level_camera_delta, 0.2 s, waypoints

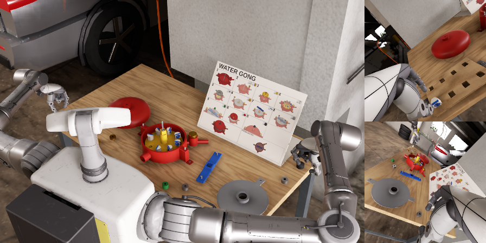R 378 1098 1115, 0 100 0, -58 0 81, 24, tips 15 23 122, 17 78 124, 7 47 80, -11 44 72. L -590 1201 1642, 1 100 -1, -68 0 -73, 19, tips 15 -26 134, 16 -75 135, 7 -48 80, -10 -44 72. Base. Camera 1273, -2 62 78, 100 3 0

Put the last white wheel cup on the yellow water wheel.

R500500500500500500500t499500500i500500500m500500500r500500500 L490502506501498501499t500500499i500500500m500500500r500500500 B500500500
